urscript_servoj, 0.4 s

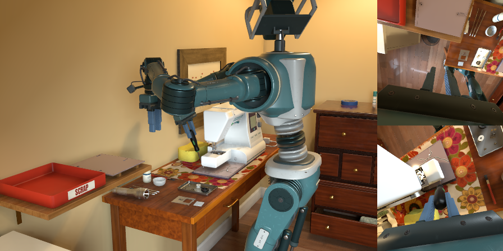R joints 90 23 -110 68 -79 90 55, 506 -185 948, -27 -18 -95, 17 96 -23, 25. L joints 82 77 -68 123 95 -102 46, 357 328 1098, 0 0 -100, -1 -100 0, 23. Torso joints 472. Base. Camera -393 1389 1382, 49 -85 -21, -87 -50 -2
servoj([1.5686, 0.3993, -1.9231, 1.1886, -1.3758, 1.5650, 0.9637]) # right
rq_move(196) # right
servoj([1.4226, 1.3377, -1.1944, 2.1427, 1.6661, -1.7834, 0.8023]) # left
rq_move(201) # left
set_torso([0.472])
set_base([0.000, 0.000, 0.0000])

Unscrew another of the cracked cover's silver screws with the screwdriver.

servoj([1.5917, 0.3853, -1.9675, 1.1780, -1.3332, 1.5455, 1.8444]) # right
rq_move(254) # right
